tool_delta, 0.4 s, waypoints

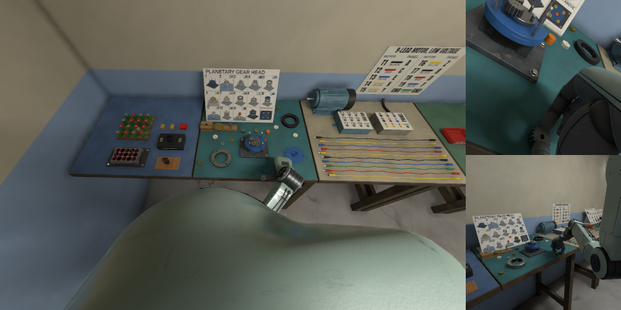R 224 826 380, 1 100 3, 20 -3 98, 9, tips 22 35 129, 24 73 131, 8 53 89, -13 48 79. Base. Camera 1712, 0 86 51, 100 0 0

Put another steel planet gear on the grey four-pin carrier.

R500500495500500500491t501510496i502492496m500500493r500500495
